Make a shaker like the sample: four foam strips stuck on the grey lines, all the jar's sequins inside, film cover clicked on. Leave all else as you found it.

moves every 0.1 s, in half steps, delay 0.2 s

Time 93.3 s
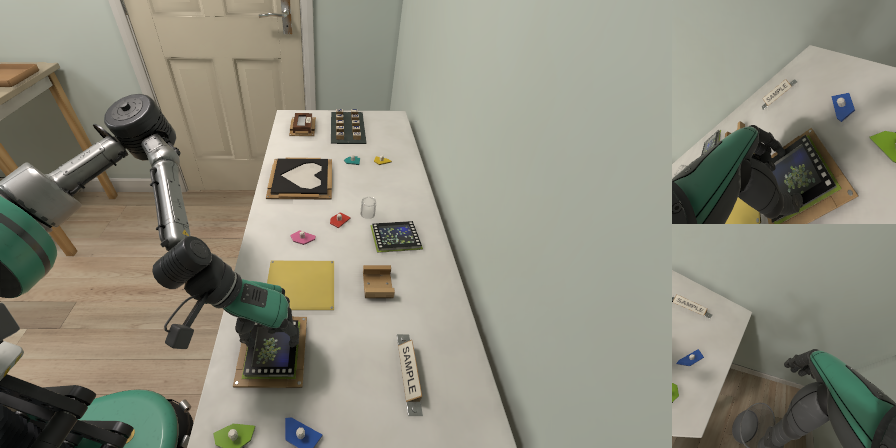C543 R461592251500600499595500470096t515488623i521606624m504606625r487607622l472604602e392582197 L474646330500600499400500498039t514491625i515417626m506457574r490460566l479461560e410583404

hold
L499508502
L499512502i500499500
L500516500
L500518500
L499520502502500501500t502499500
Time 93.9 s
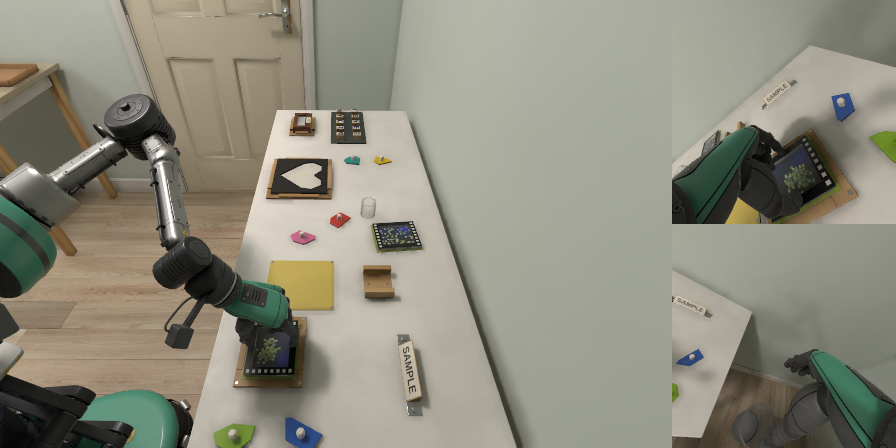C543 R461592251500600499595500469096t515488623i521606624m504606625r487607622l472604602e392582197 L474646330501600499400501498039t515491625i515417626m506457574r490460566l479461560e410583404

hold
L499520502i501499500
Lt502498500
hold
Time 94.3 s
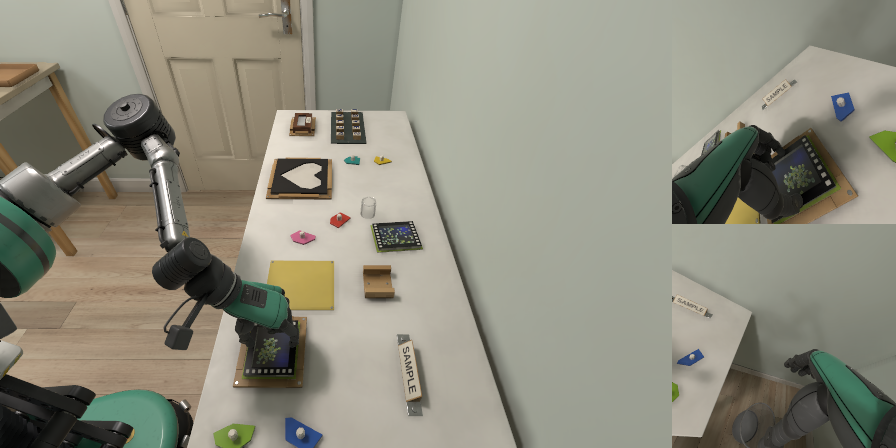C543 R461592251500600499595500470096t515488623i521606624m504606625r487607622l472604602e392582197 L474646330501600500400501498039t514491624i515417625m506457574r490460566l479461560e410583404

Li501498500
Lt503498500
hold
L502502501500500500500t503503500i501493500
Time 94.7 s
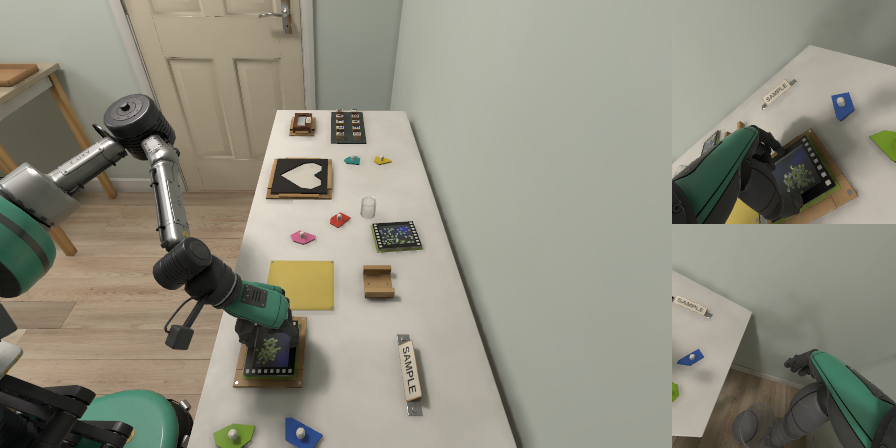C543 R461592251500600499595500470096t515488623i521606624m504606625r487607622l472604602e392582197 L474646330501600500400501498039t514491624i515417625m506457574r490460566l479461560e410583404

L500502500t503510501i501486500
L499492502t502518500i501479499
L492474507t500520499
L486452517501500498500t499514498i500493499
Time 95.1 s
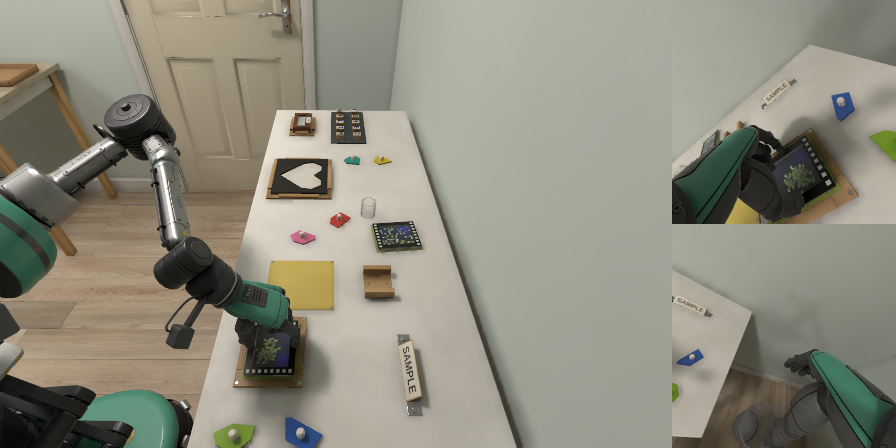C543 R461593251500600499595500469096t515488623i521606624m504606625r487607622l472604602e392583197 L474646330500600499400500498045t516493624i516409625m506457574r490460566l479461560e410583404

L478442531t498505499
L470442545i499499500
L465442556
L461442558
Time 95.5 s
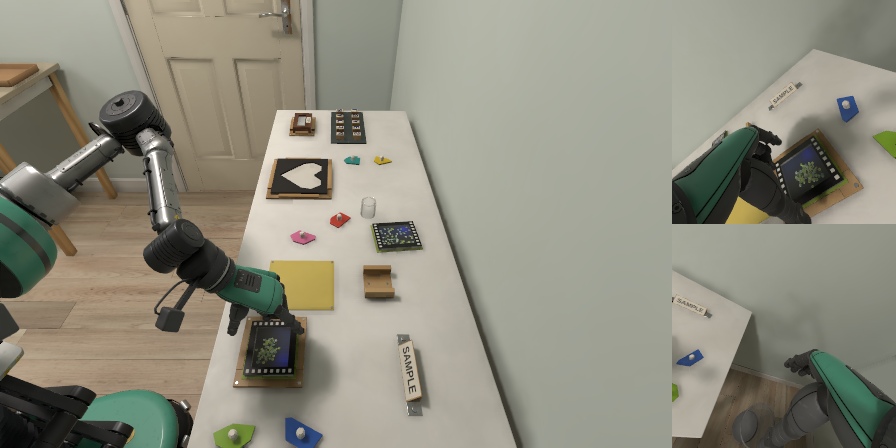C543 R461592251500600500595500470096t515488623i521606624m504606625r487607622l472604602e392582197 L472638333501600500400501499072t516513623i516395624m506457574r490460566l479461560e405582408

L462444557
L467452548
L476464535
L486478522
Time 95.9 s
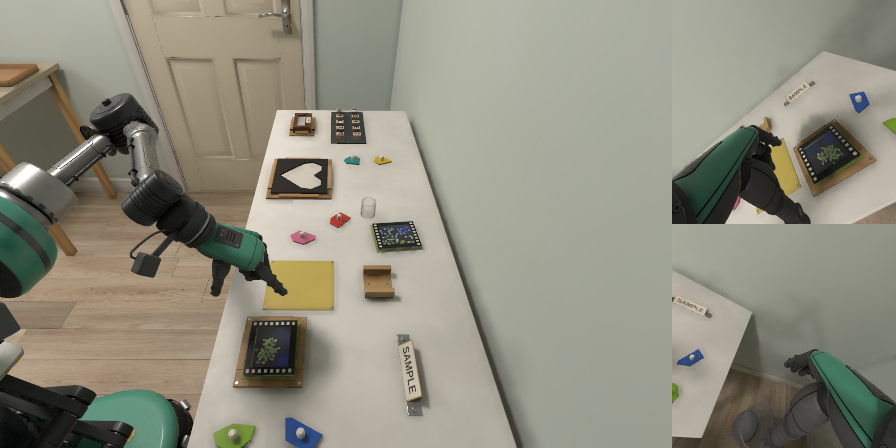C543 R461592251500600499595500470096t515488623i521606624m504606625r487607622l472604602e392582197 L464626345501600499400501499071t515513623i515396624m506457574r490460566l479461560e393588417

hold
hold
hold
hold
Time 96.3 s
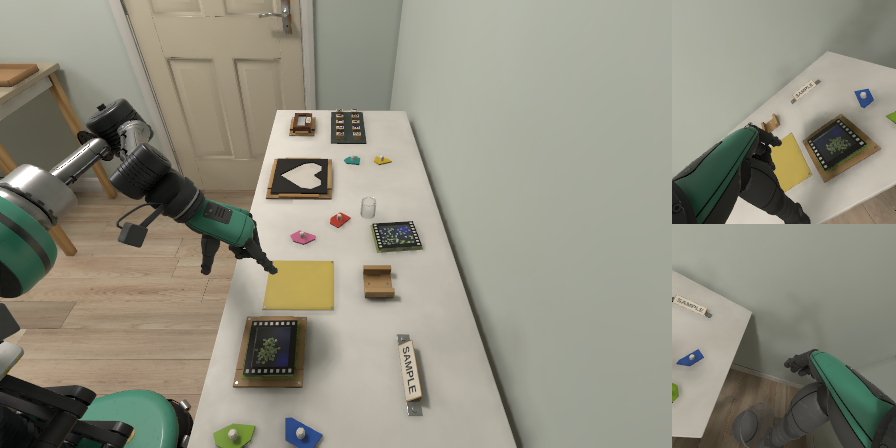C543 R461592251500600499595500469096t515488623i521606624m504606625r487607622l472604602e392582197 L460621350501600500400501499071t515513623i515396624m506457574r490460566l479461560e389592420

hold
hold
hold
hold
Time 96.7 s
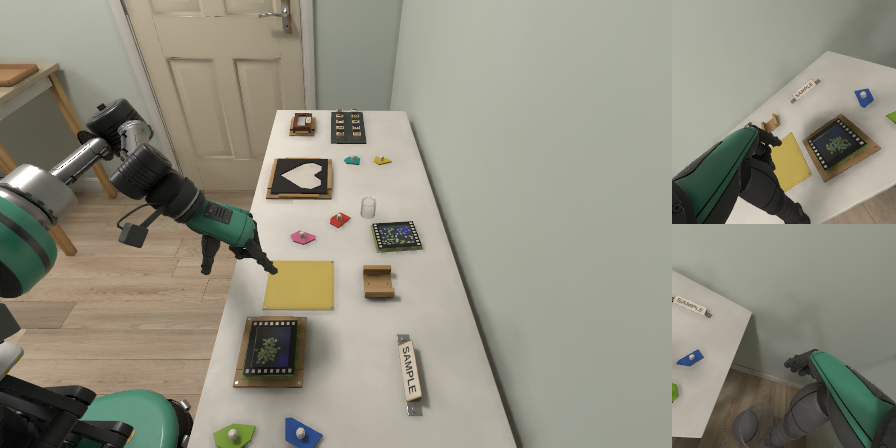C543 R461592251500600499595500469096t515488623i521606624m504606625r487607622l472604602e392582197 L460621350501600500400501499071t515513623i515396624m506457574r490460566l479461560e389591420

hold
hold
hold
hold
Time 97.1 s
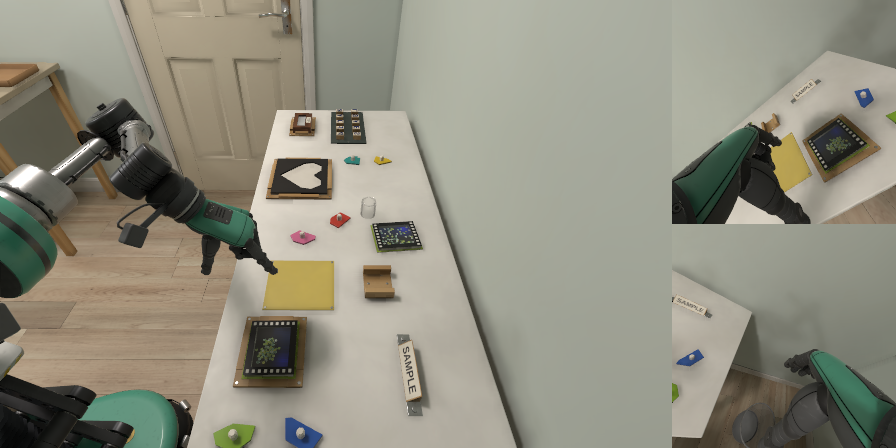C543 R461593251500600499595500470096t515488623i521606624m504606625r487607622l472604602e392582197 L461621350501600500400501499071t515513623i515396624m506457574r490460566l479461560e389591420

done
